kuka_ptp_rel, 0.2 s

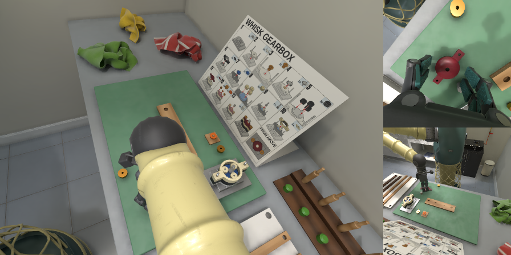R joints 118 54 52 125 95 69 -36, 600 -235 868, 0 0 -100, 98 17 0, 75. Torso joints 586. Base. Camera 498 -362 1361, 49 35 -80, 70 -71 12

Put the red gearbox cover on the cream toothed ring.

PTP_REL {A1 -0.62, A2 -0.32, A3 -0.40, A4 0.05, A5 -0.81, A6 -0.77, A7 0.90}
